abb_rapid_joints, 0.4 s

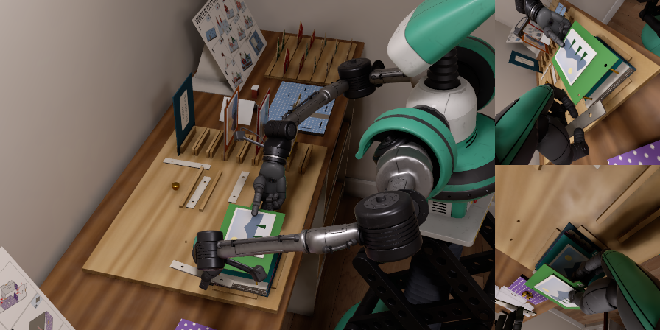R joints 77 7 -88 90 90 -48 150, 363 273 914, -25 96 -14, 5 -13 -99, 1, tips 14 39 124, 23 55 125, 6 54 125, -10 43 56, -22 41 51. L joints 55 114 -72 102 147 -56 -115, 347 501 910, 29 8 -95, -26 96 0, 9, tips 17 -30 106, 18 -63 108, 6 -45 65, -10 -42 58, -22 -41 53. Torso joints 239. Base. Camera -207 1284 1923, 41 -69 -60, -86 -51 0
T_ROB_R: MoveAbsJ [77.5,6.7,-88.0,89.8,90.3,-48.1,149.9], vmax, fine, tool0;
T_ROB_R: g_MoveTo 0.6;
T_ROB_R: Set_thumb [14.5,38.9,124.2];
T_ROB_R: Set_index [23.5,54.7,125.0];
T_ROB_R: Set_middle [6.0,54.4,124.8];
T_ROB_R: Set_ring [-9.8,43.0,56.2];
T_ROB_R: Set_little [-21.7,41.4,51.2];
T_ROB_L: MoveAbsJ [55.5,113.8,-71.8,101.8,147.3,-56.1,-115.1], vmax, fine, tool0;
T_ROB_L: g_MoveTo 8.9;
T_ROB_L: Set_thumb [16.5,-29.7,105.9];
T_ROB_L: Set_index [18.2,-62.5,108.4];
T_ROB_L: Set_middle [6.1,-44.6,64.9];
T_ROB_L: Set_ring [-10.3,-41.8,58.0];
T_ROB_L: Set_little [-21.6,-40.8,52.8];
Set_torso [238.8];
Set_base [0.0,0.0,0.0];

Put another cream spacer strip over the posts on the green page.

T_ROB_R: MoveAbsJ [75.9,6.0,-88.5,87.9,90.2,-47.5,147.4], vmax, fine, tool0;
T_ROB_R: g_MoveTo 0.0;
T_ROB_R: Set_thumb [15.0,51.2,120.1];
T_ROB_R: Set_index [22.3,49.0,123.0];
T_ROB_R: Set_middle [5.4,48.8,122.6];
T_ROB_R: Set_ring [-10.0,42.5,55.8];
T_ROB_R: Set_little [-21.3,41.4,51.2];
T_ROB_L: g_MoveTo 5.6;
T_ROB_L: Set_thumb [16.2,-30.9,104.7];
T_ROB_L: Set_index [18.8,-58.6,106.8];
T_ROB_L: Set_middle [6.1,-44.6,65.0];
T_ROB_L: Set_ring [-10.4,-41.8,57.9];
T_ROB_L: Set_little [-21.1,-40.8,52.9];
Set_base [0.0,-0.1,0.0];
